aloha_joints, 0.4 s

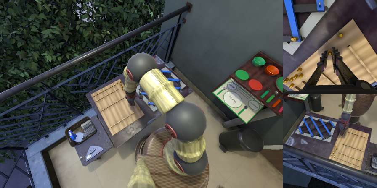R joints -40 33 46 87 0 14 -51, 413 318 666, 0 0 -100, -100 -1 0, 14. Torso joints 213. Base. Camera 39 203 1682, 42 4 -90, 10 -99 0
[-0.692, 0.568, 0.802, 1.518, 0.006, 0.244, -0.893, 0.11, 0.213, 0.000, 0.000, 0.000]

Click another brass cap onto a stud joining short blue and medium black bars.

[-0.587, 0.433, 0.807, 1.636, 0.011, 0.261, -1.002, 0.00, 0.213, 0.000, 0.000, 0.000]
